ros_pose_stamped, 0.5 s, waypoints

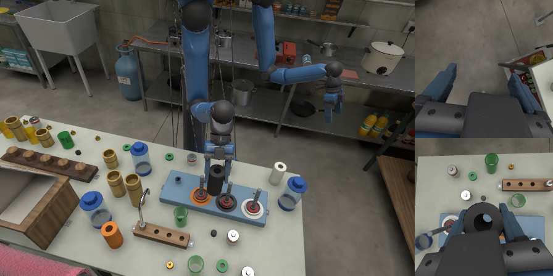R 447 -469 274, 35 -41 -84, -76 -65 1, 54. L 584 235 234, 42 -2 -91, -4 -100 0, 94. Base. Camera 716 -855 925, -46 54 -70, 73 68 6
right_pose: {position: {x: 0.4466, y: -0.4686, z: 0.2740}, orientation: {x: 0.872, y: -0.401, z: 0.254, w: 0.120}}
right_gripper: {position: 0.0538}
left_pose: {position: {x: 0.5840, y: 0.2351, z: 0.2335}, orientation: {x: 0.977, y: -0.020, z: 0.213, w: 0.004}}
left_gripper: {position: 0.0940}
base: {forward: 0.0000, left: 0.0000, turn_left: 0.000}

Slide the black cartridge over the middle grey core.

right_pose: {position: {x: 0.4662, y: -0.3960, z: 0.2864}, orientation: {x: 0.909, y: -0.311, z: 0.262, w: 0.091}}
right_gripper: {position: 0.0443}
left_pose: {position: {x: 0.5835, y: 0.2352, z: 0.2335}, orientation: {x: 0.977, y: -0.020, z: 0.213, w: 0.005}}
base: {forward: -0.0001, left: 0.0000, turn_left: 0.000}
